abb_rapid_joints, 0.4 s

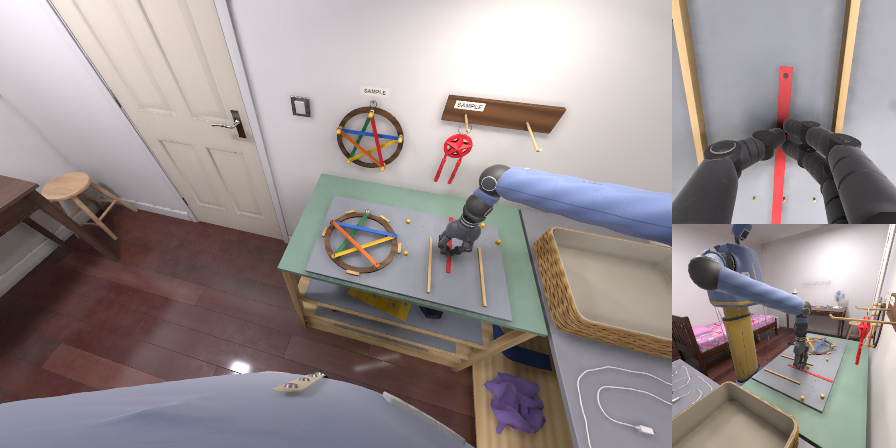R joints 77 40 -104 89 -68 -10 51, 771 -273 39, -1 0 -100, 4 100 -1, 0, tips 0 -10 175, 15 8 177, -15 8 177. Torso joints 877. Base. Camera 131 14 886, 60 17 -78, 27 -96 -1
MoveAbsJ [76.7,39.6,-103.9,88.5,-67.7,-9.9,50.7], vmax, fine, tool0;
g_MoveTo 0.0;
Set_thumb [0.0,-9.6,175.2];
Set_index [15.2,8.2,177.0];
Set_middle [-15.2,8.0,177.2];
Set_torso [876.7];
Set_base [0.0,0.0,0.0];

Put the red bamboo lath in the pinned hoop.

MoveAbsJ [77.2,39.8,-103.6,89.2,-68.6,-9.7,51.1], vmax, fine, tool0;
Set_thumb [0.0,-0.4,170.9];
Set_index [15.2,0.9,174.3];
Set_middle [-15.2,-1.3,173.7];
Set_base [0.0,-0.1,0.0];
